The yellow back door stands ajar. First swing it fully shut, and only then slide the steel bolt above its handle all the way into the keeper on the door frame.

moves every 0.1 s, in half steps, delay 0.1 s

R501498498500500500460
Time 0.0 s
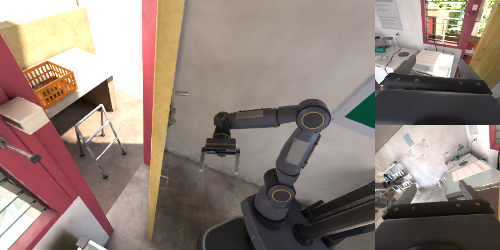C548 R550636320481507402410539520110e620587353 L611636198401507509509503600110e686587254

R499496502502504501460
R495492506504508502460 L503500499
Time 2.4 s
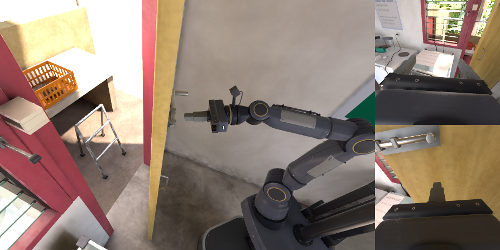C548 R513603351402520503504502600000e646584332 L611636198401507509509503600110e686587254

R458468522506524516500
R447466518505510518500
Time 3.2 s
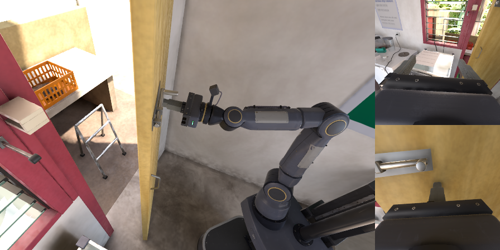C548 R489595355402499519519499598000e624585350 L611636198401507509509503600110e686587254

R423500498503506512500
R421500502503508512500
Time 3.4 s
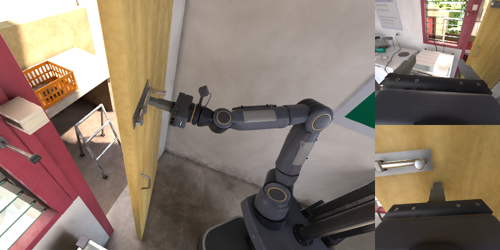C548 R480595355402494521521499598000e614588356 L611636198401507509509503600110e686587254

R422500504503508512500
R423500507503508512500
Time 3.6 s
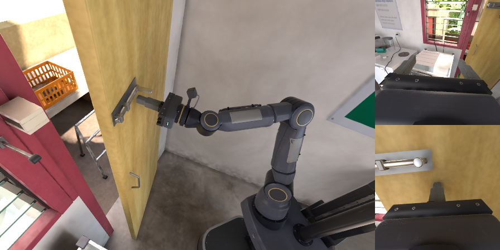C548 R472595355404490524525500597000e604593360 L610636198401507509509503600110e686587254

R427500509504506511500
R435500511502506510500
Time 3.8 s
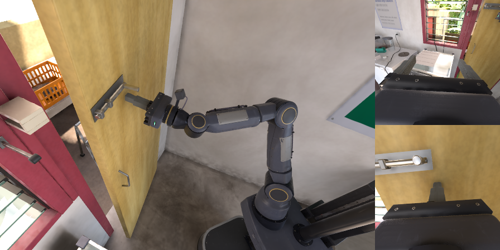C548 R463596356405486527527500596000e594598363 L610636198401507509509503600110e686587254

R446498511502506510500
R455498509503504508500
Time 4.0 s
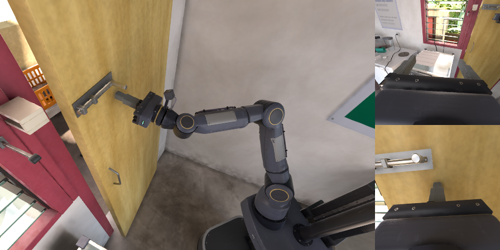C548 R458596358406483529529500596000e590600363 L610636198401507509509503600110e686587254

R464496509502502505500
R471496508
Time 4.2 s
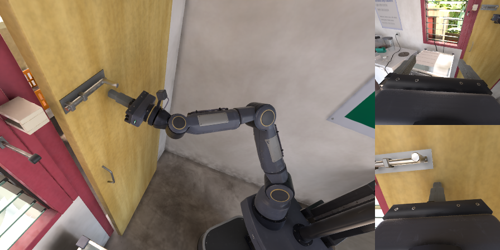C548 R452596359407480530531500595000e582605363 L610636198401507509509503600110e686587254

R479496506
R484498506
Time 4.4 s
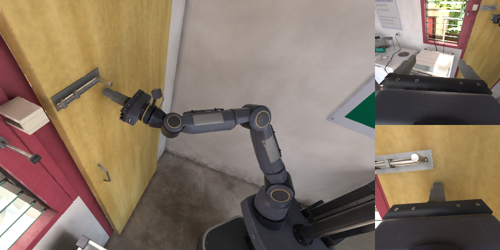C548 R449596360407480530531500595000e580607363 L610636198401507509509503600110e686587254

R487498505
R488498503
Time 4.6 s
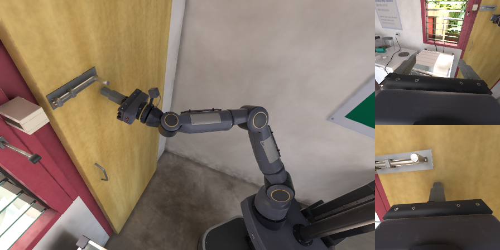C548 R448596360407480530531500595000e578608363 L610636198401507509509503600110e686587254

R490498502
R495498502
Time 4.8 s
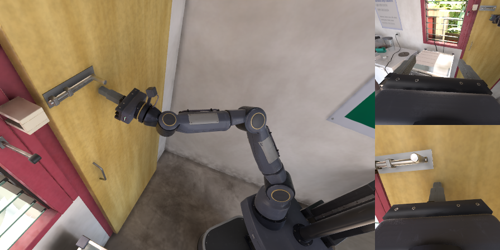C548 R446596361407480530531500595000e577609362 L610636198401507509509503600110e686587254

R502496501500500500510
R503498499500500500505
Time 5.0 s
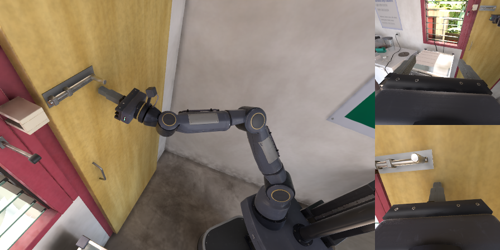C548 R446596361407480530531500595000e577609362 L610636198401507509509503600110e686587254

hold
hold
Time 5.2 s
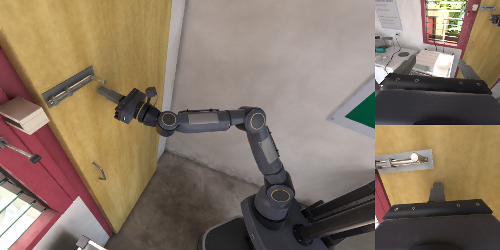C548 R446596360407480530531500595000e577609362 L610636198401507509509503600110e686587254

hold
R512494497
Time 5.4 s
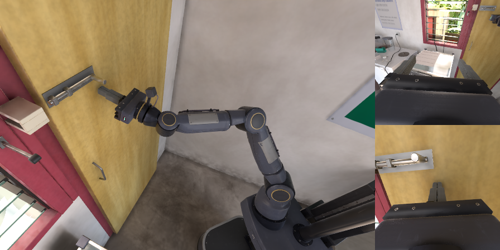C548 R446596360407480530531500595000e577609362 L610636198401507509509503600110e686587254

R523490498
R534474499
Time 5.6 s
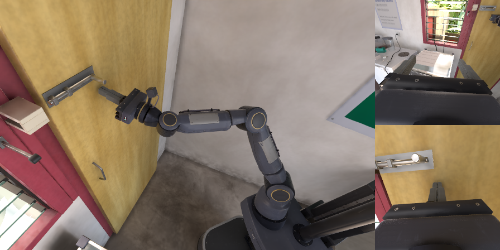C548 R448595360407480530531500595000e579607363 L610636198401507509509503600110e686587254

R538458501
R533448501
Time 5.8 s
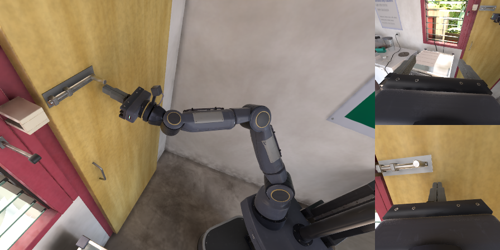C548 R452591360407480530531500595000e583605362 L610636198401507509509503600110e686587254

R521446502
R508452493
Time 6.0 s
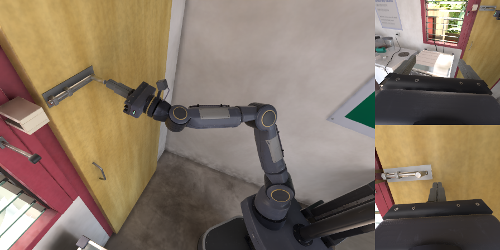C548 R454586361407480530531500595000e585603362 L610636198401507509509503600110e686587254

R497458483
R490476475
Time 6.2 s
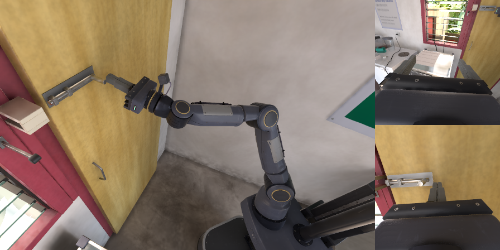C548 R454581359407480530530500595000e584602360 L610636198401507509509503600110e686587254

R485490471
R483496467
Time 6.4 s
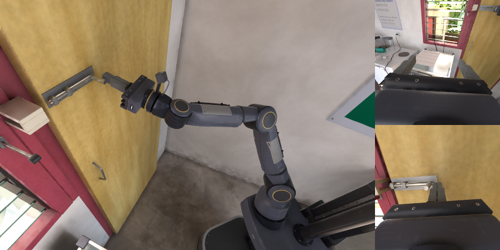C548 R452580356407480530531500595000e582603359 L610636198401507509509503600110e686587254

R484498465
R479498456
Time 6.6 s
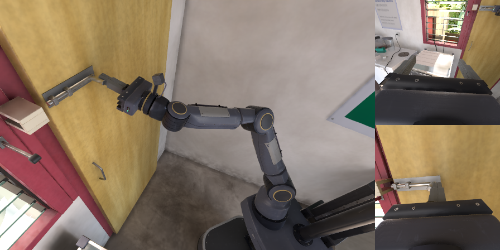C548 R451580354407480531531500595000e581604358 L611636198401507509509503600110e686587254

R479500452
R479500452
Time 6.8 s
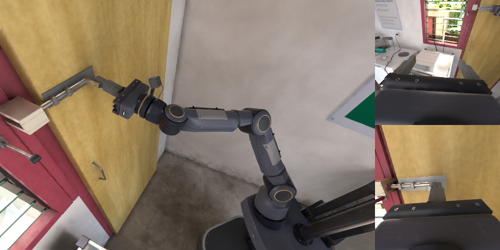C548 R449580350407480531531500595000e578605356 L611636198401507509509503600110e686587254

R482500455
R482500460
